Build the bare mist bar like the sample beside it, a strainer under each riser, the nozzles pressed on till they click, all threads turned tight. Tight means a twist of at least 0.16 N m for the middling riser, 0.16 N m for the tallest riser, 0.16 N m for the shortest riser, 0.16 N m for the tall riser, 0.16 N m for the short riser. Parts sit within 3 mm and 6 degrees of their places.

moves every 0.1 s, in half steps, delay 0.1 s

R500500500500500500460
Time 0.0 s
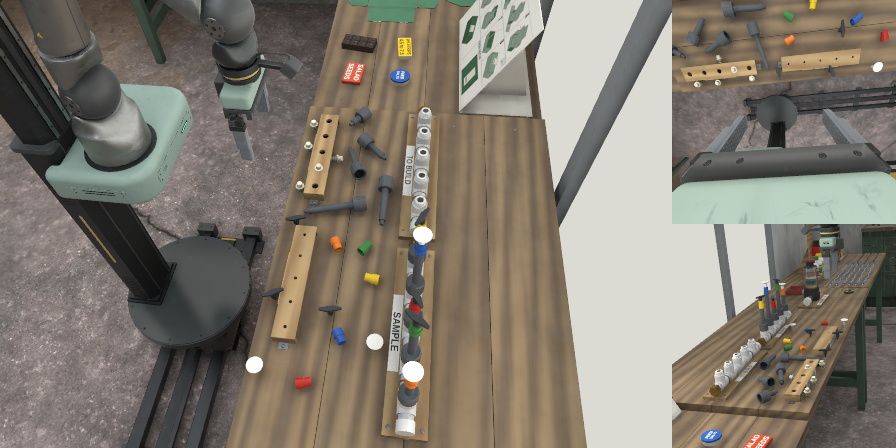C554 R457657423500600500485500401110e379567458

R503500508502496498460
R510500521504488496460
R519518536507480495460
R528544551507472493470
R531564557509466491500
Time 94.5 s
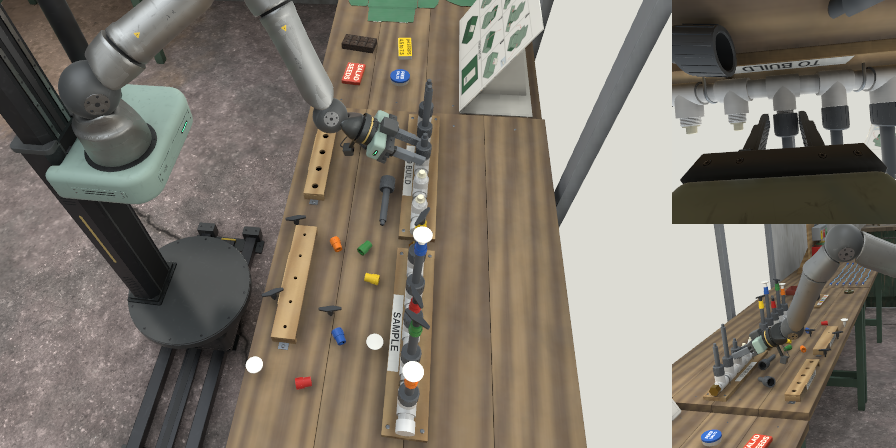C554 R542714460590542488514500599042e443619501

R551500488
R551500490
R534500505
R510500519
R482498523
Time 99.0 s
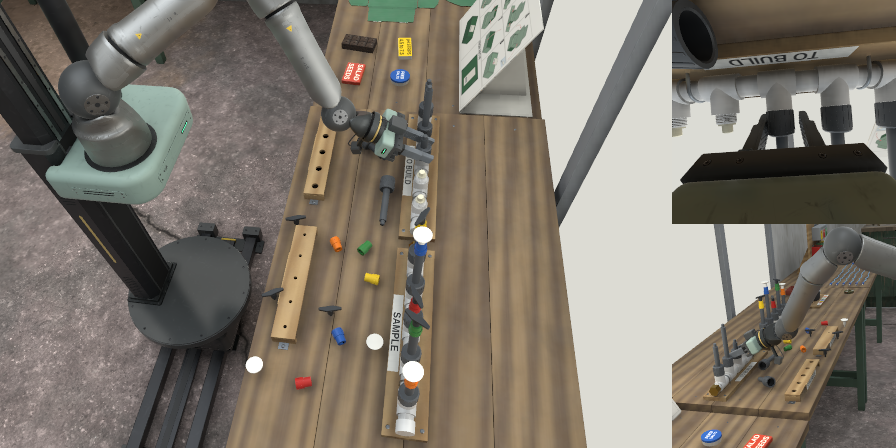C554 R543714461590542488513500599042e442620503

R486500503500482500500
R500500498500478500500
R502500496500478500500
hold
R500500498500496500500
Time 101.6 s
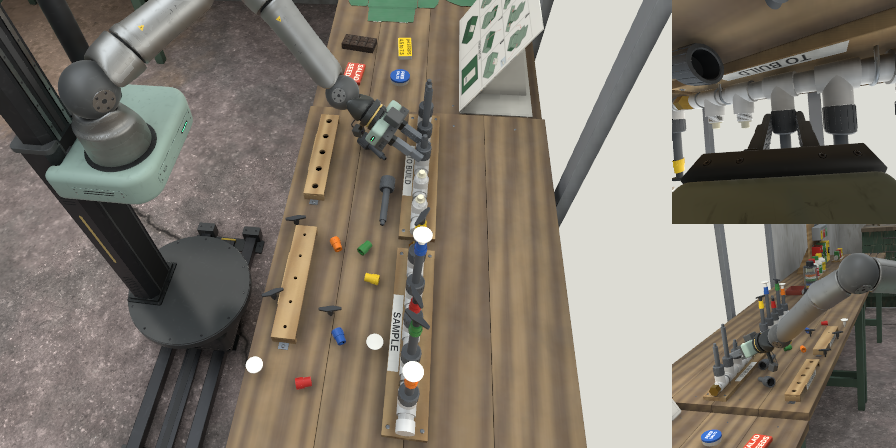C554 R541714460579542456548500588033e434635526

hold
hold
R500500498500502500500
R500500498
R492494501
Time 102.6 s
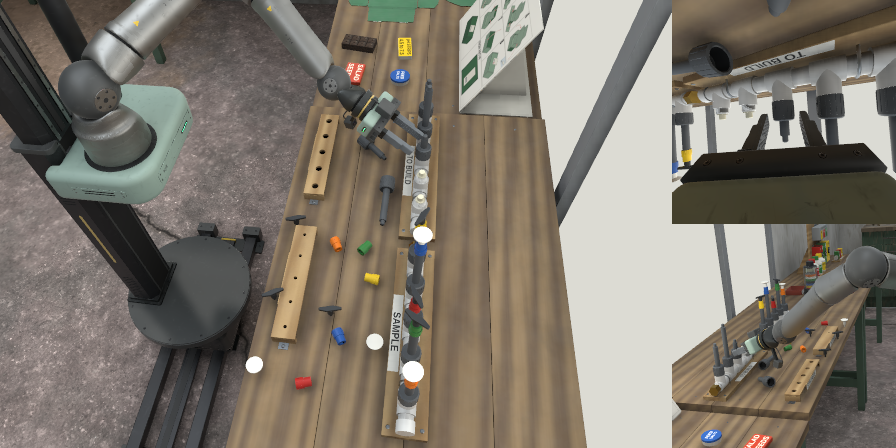C554 R535709464579545458545503589044e429627527

R484492503494468520500e512416431
R482494500494468520503e510424427
R482498494494466520500e513430419
R485500489494466518500e516438413
R487502489497466516500e513450415
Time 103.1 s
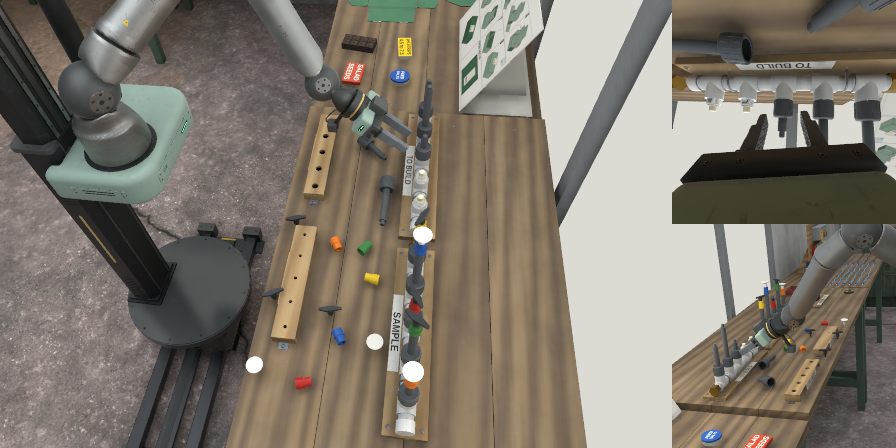C554 R530708463579557480514514598047e432607507

R487504489497464516500e513464425
R487504487495464514500e512470427
R487506485495464512500
R489508485495464512500
R489508487497462510500
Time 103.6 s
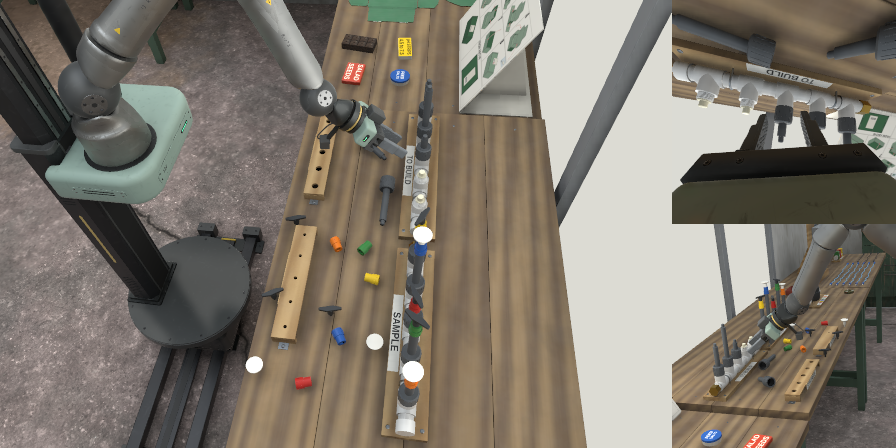C554 R527709460575567503479518596047e435599486

R489510487497462508500
R489510485497462508500
R491510487497462506500
R491510487498462504500
R491514487498462504500
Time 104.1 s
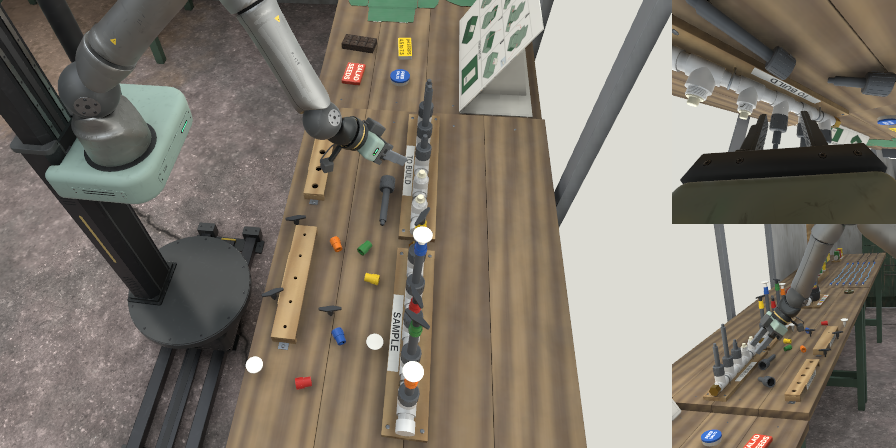C554 R524711456565571527446519582047e438599471

R489514487500462504500
R491514487500462502500
R491514489500462500500
R493516489502462498500e522530458
R493516489504462496500
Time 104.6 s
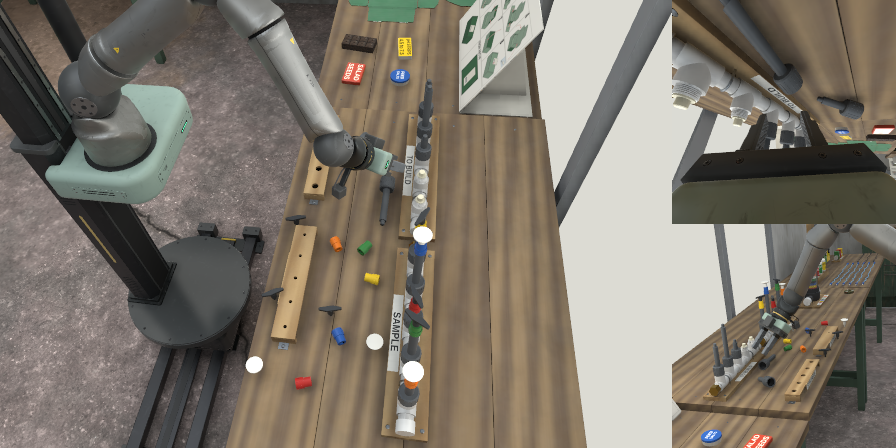C554 R522716453551572548420518557047e444606461

R493516491504462496500
R492518495504462496500
R494520497505462494500
R494520497507464493500
R494516499507472495500
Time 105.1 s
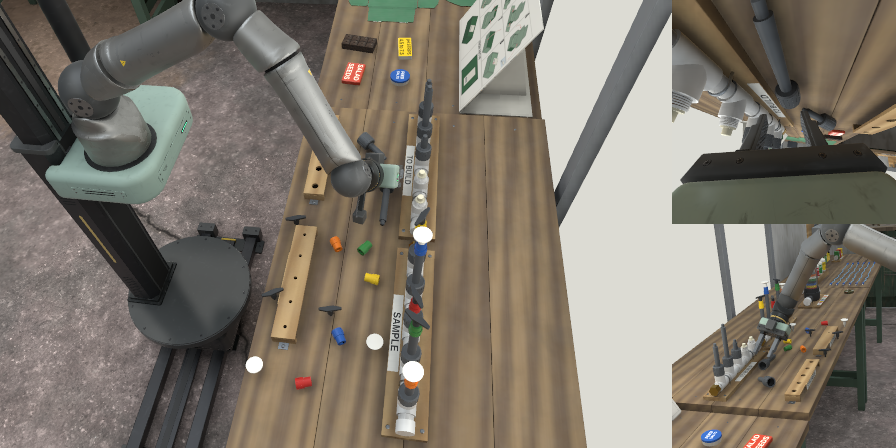C554 R520721451533567566406521526047e450617452

R496512500504480496500
R500506500502490496500
R500502500
R500498500500500500500
hold
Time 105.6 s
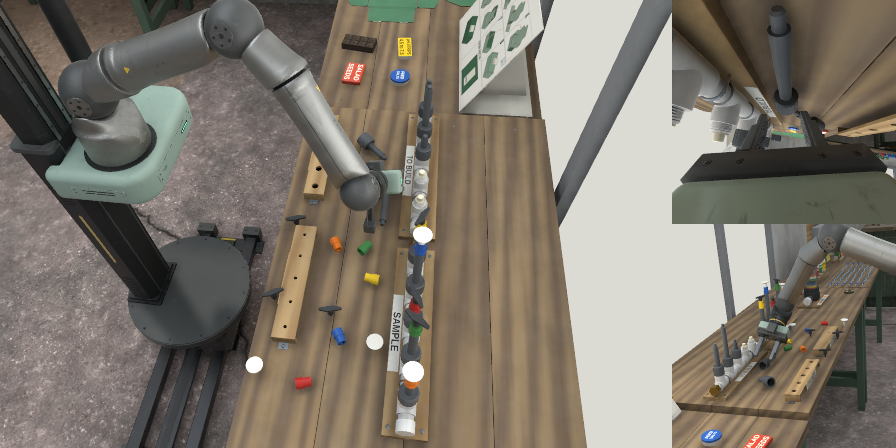C554 R519722451528565571404522518047e451621449

R502502500
R502518502
R502532502
R500530500
R500520500
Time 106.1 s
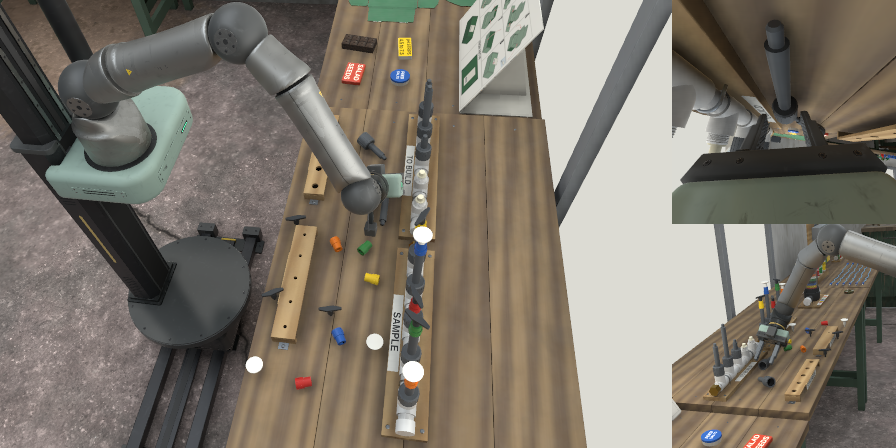C554 R520727452528565571404522518047e453624449

R500510500
R500506500
hold
R500502500500500500460
R500500500500500500460
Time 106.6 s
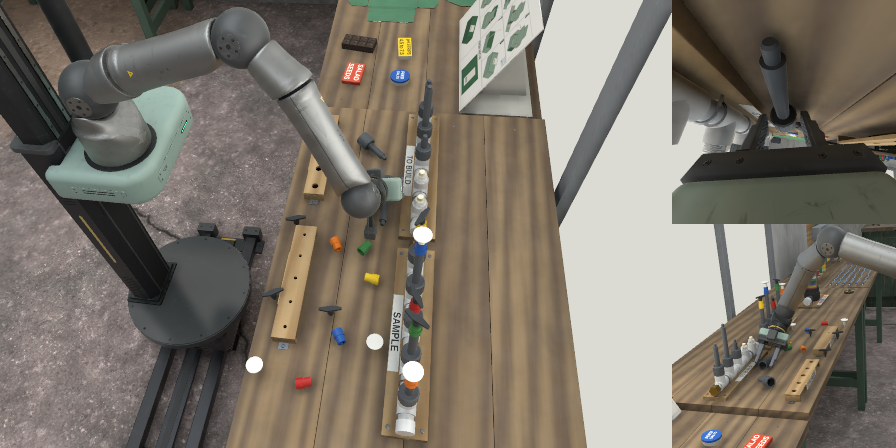C554 R520729452528565571404522518041e453625448

R500500500500500500460
hold
R500492500
R500478500
R500474500503506506500
R502482498507518517500
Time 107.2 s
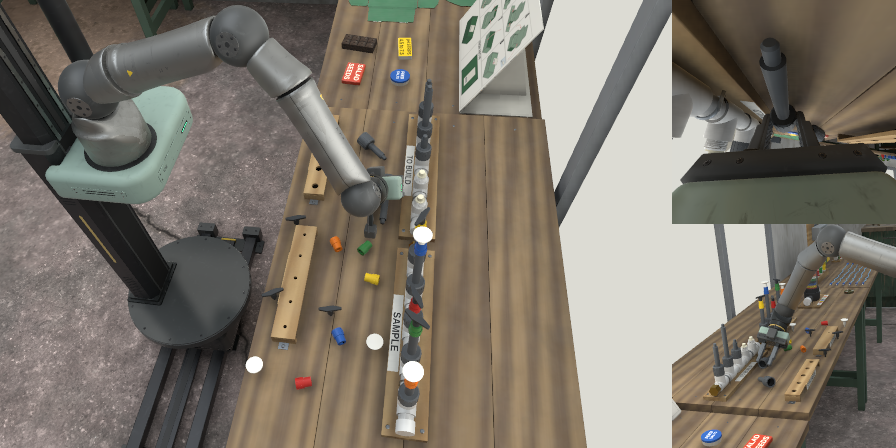C554 R520727452528565571404522518033e453624449

R502488498508526523500
R502488500508528525500
R504488500508528525500
R504488498510528525500
R502490498510528523500
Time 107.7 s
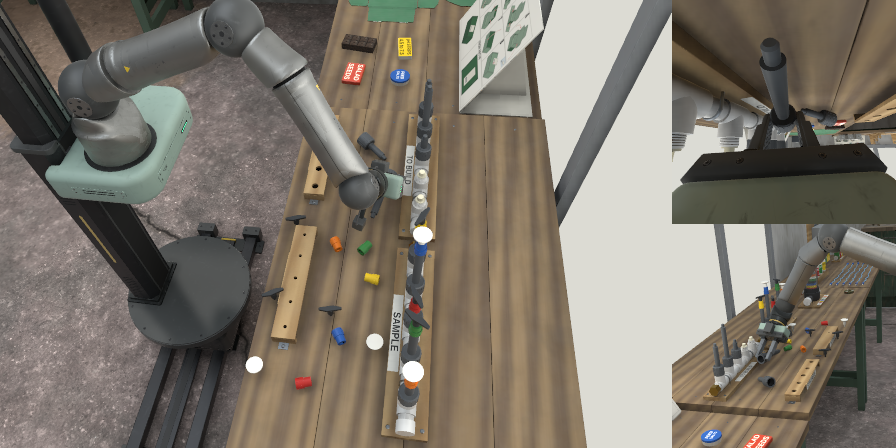C554 R520723451531566569408501540033e451620451

R502490498510528523500
R504488498510528523500
R504488498510528523500
R504490498510528523500
R504490498510528523500
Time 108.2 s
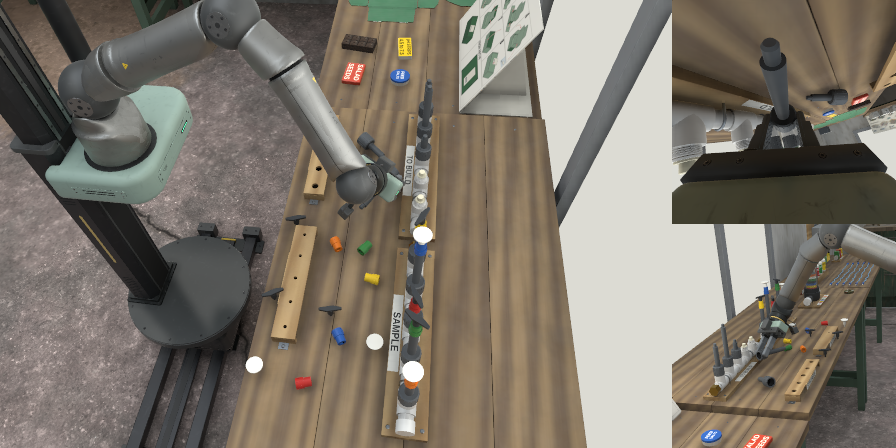C554 R521719451535566566427475564033e450617452

R504490498510528523500
R506490499512530521500
R506490499512530521500
R504490496512528521500e497494512
R504488496512528521500
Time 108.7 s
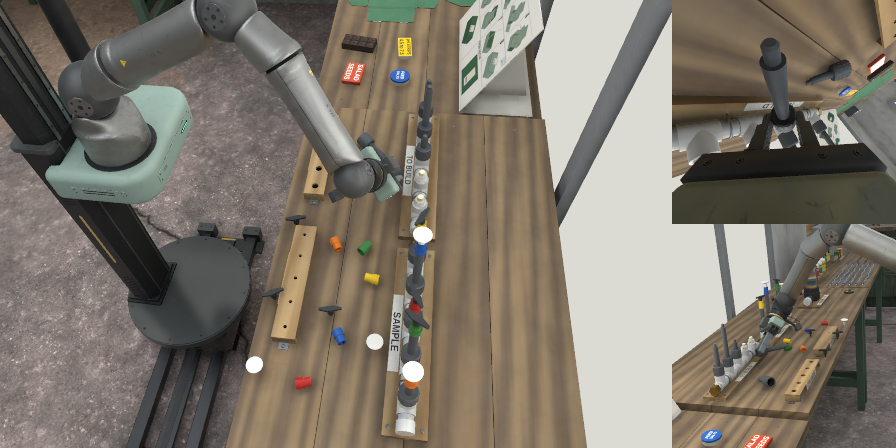C554 R523716450539567564455454576033e449615454

R506490499512528521500
R506490499512528521500
R506490499512528521500
R506490497512528521500
R506490497514530521500
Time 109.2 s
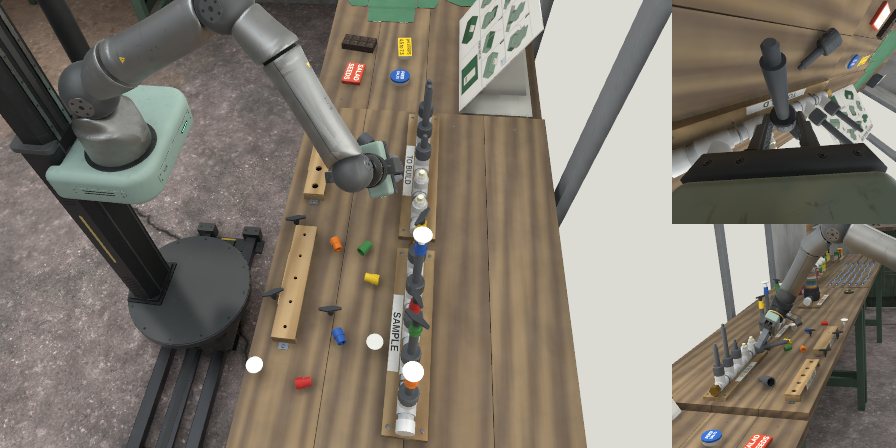C554 R524714450542567561487438578033e448613456

R506490499514530521500
R506490499514528519500
R506490499514528519500
R506492497514528519500
R506490497514528519500
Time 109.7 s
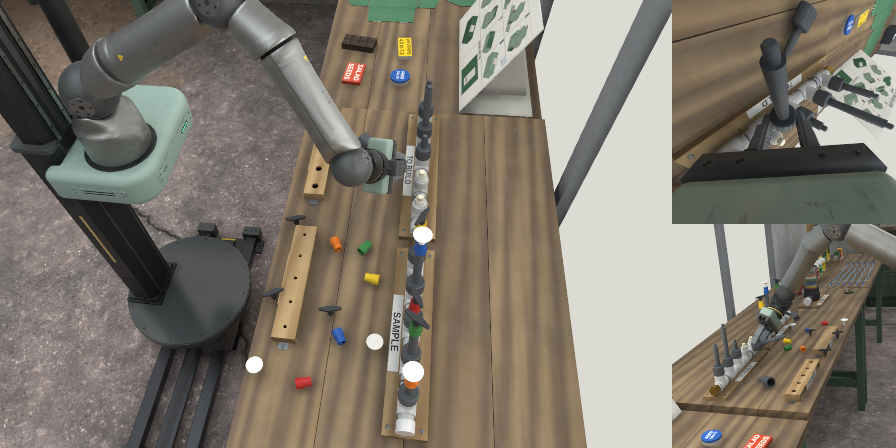C554 R526711449545567558517429568033e447611457

R508490497514530519500
R508490499514530519500
R506490499516528520500
R506490497516528520500
R508492495517530518500
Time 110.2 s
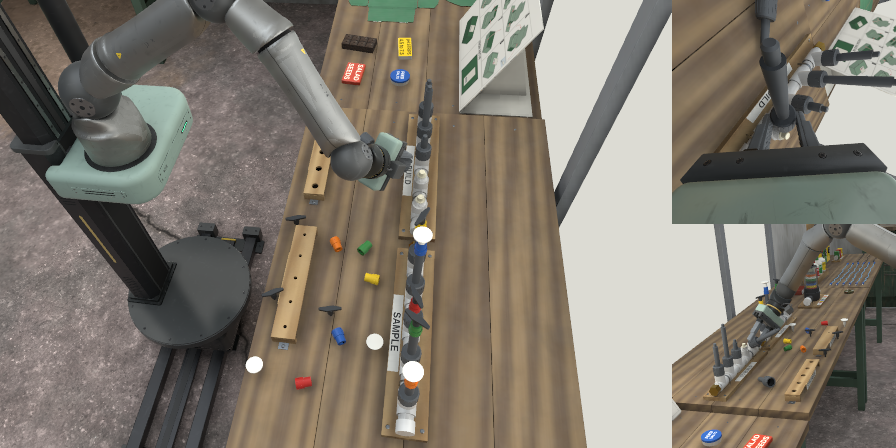C554 R528708448549568555550427546033e446609458

R508492497517530518500
R508492497517528518500
R508490497517528518500
R508490497517528518500
R508492497517528518500
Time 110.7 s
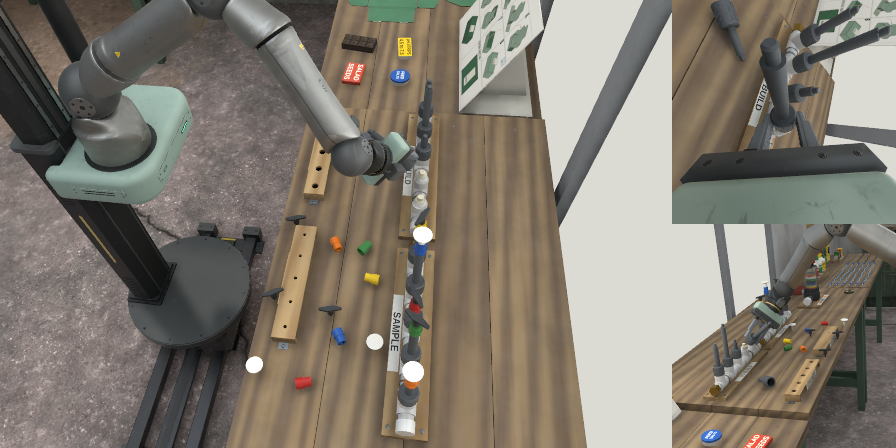C554 R530706447552568552571432517033e445607459

R508492497517530518500
R508492497519530518500
R508492497519528516500
R510492497519528516500
R508492497519530516500
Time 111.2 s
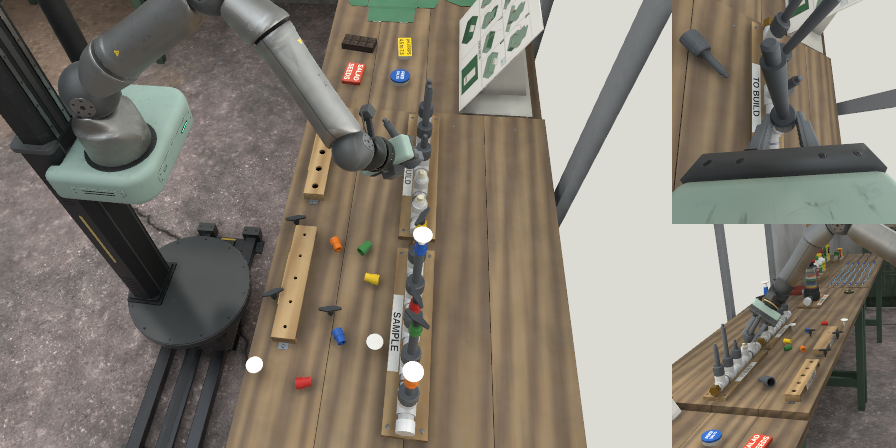C554 R533704446555568549582444485033e444606460

R508494497519530516500
R510496497519528516500
R512496497519528516500e503504508
R510498495519528516500
R510502495519528514500
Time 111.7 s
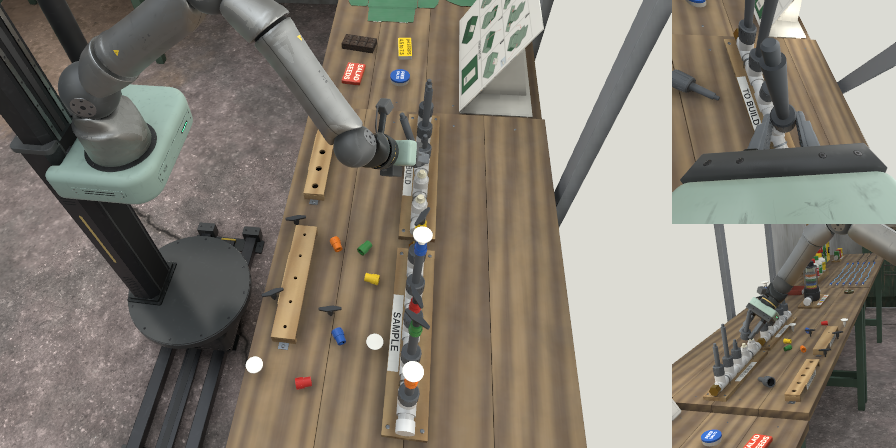C554 R535702445558568545580462453033e444606461

R510504495521530514500
R508506497521530514500
R506508499521528514500
R504510498521528514500
R502512498519528514500
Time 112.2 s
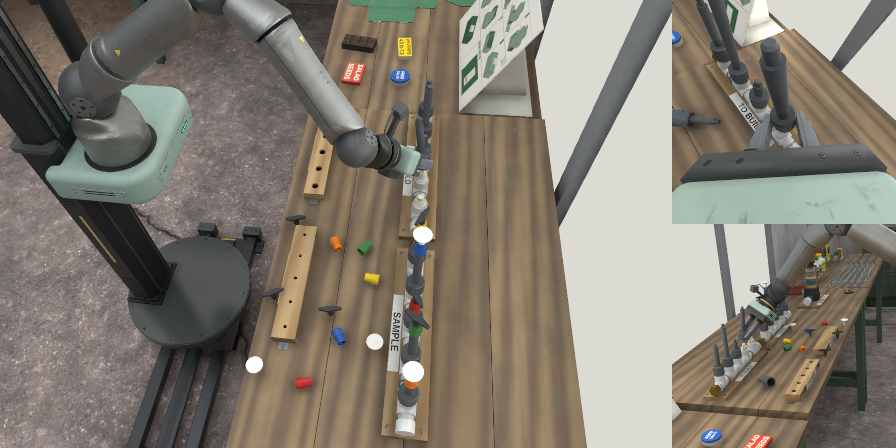C554 R538704444561567542567484427033e445607461

R500510498517526512500
R500508498515520509500
R500504498509512507500
hold
hold
